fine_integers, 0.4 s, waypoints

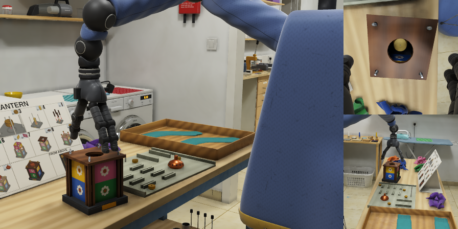R 652 146 199, 0 -1 -100, -99 16 0, 152, tips 0 -93 176, 15 91 178, -15 90 178. Camera -242 975 506, 58 -79 -19, -80 -59 2
65232,14557,19865,20335,-23854,85,15230,0,-9252,17643,1517,9066,17814,-1517,9034,17819

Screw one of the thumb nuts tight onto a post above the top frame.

65914,13130,21893,21550,-22750,73,13490,0,-7952,17643,1517,7866,17814,-1517,7834,17819
